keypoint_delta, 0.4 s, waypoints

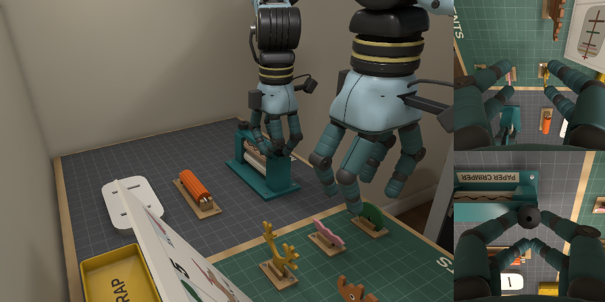R 81 301 584, 0 100 0, 47 0 -88, 21, tips 19 -19 131, 19 18 131, -19 7 127, -19 -6 127. L 146 217 320, 1 100 0, -89 1 -46, 40, tips 19 28 131, 19 -28 131, -19 -28 131, -19 28 131. Base. Camera 411, -1 46 89, 100 3 0

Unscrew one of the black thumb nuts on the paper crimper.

R518499490494501463506501538t500509497i500486495m500499500r500501500 L500500500t500500500i500500500m500500500r500500500 B500500500
